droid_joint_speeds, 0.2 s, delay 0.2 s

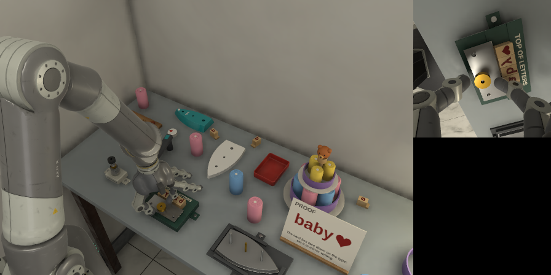R joints -36 18 -6 136 -6 28 24, 387 183 63, 4 -1 -100, 100 -3 4, 39, tips 0 -32 175, 30 122 159, 0 30 178, -30 122 159. Torso joints 733. Base. Camera 141 -470 996, 39 60 -70, 80 -59 -5

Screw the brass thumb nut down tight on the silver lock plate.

[0.56, 0.01, 0.55, 0.00, -0.26, 0.01, -1.78, 0.74, 0.000, 0.000, 0.000, 0.000, 0.000, 0.000, 0.000, 0.000, 0.000, 0.000, -0.007, 0.006, 0.000, 0.000, 0.000, 0.00]
